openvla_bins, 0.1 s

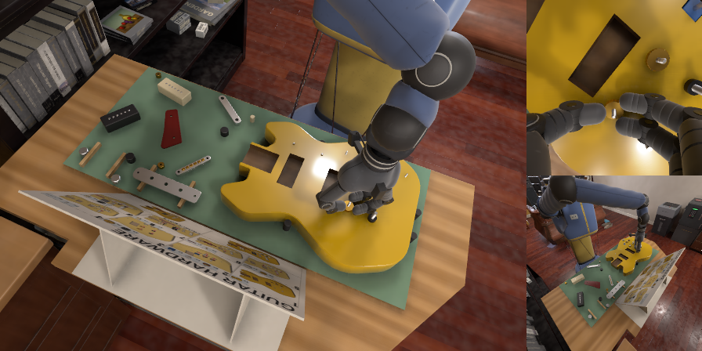R 180 65 748, -8 53 84, 97 -14 18, 12, tips 0 -21 159, 15 15 161, -15 13 160. Base. Camera 716, 8 -52 -85

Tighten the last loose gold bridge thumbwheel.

128 128 127 131 108 95 28 128 126 128 128 130 128 128 130 128 128 128 128
